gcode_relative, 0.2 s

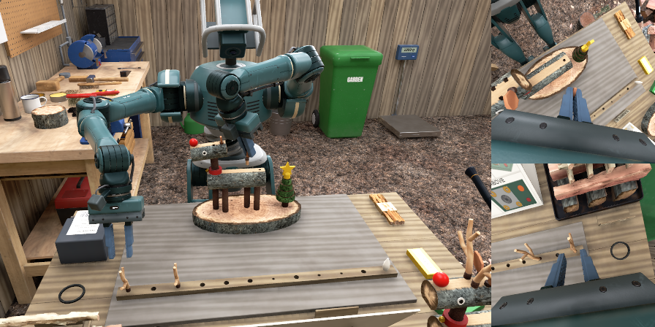R 655 -308 992, 35 0 -94, -1 -100 -1, 27. L 448 9 1127, -20 33 -92, 74 66 8, 4. Base. Camera 1350 -120 1556, -88 12 -46, 13 99 1

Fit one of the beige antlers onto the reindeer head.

T2 G91 G1 X-29.4 Y-11.9 Z19.1 A0.4 B-0.2 C15.4 S0.0
